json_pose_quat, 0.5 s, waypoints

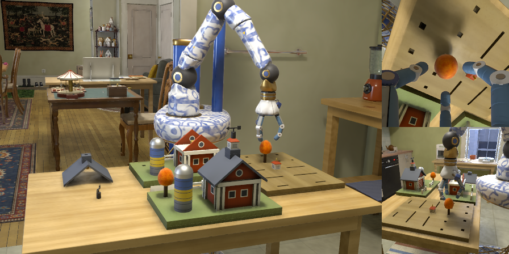R 251 340 108, 0 0 -100, 92 39 0, 63, tips 0 -39 147, 34 20 147, -34 20 147. Base. Camera 1902 88 488, -98 -3 -21, -3 100 2
{"arm": {"position": [0.251, 0.340, 0.108], "rotation": [0.001, -0.554, -0.832, -0.002], "gripper": 0.063, "thumb": [0.000, -0.039, 0.147], "index": [0.034, 0.020, 0.147], "middle": [-0.034, 0.020, 0.147]}, "base": [0.000, 0.000, 0.000]}

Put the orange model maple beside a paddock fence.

{"arm": {"position": [0.251, 0.342, 0.066], "rotation": [0.002, -0.554, -0.833, -0.003], "thumb": [0.000, -0.040, 0.147]}}
